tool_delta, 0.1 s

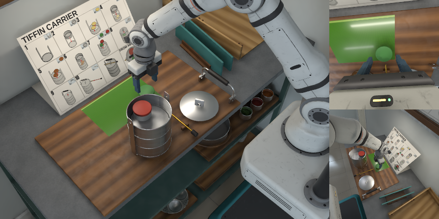R -66 1017 917, 0 100 0, 72 0 69, 68. Base. Camera 1105, 0 79 62, 100 0 0

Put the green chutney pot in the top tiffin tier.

R500500504500500500500 B500500500
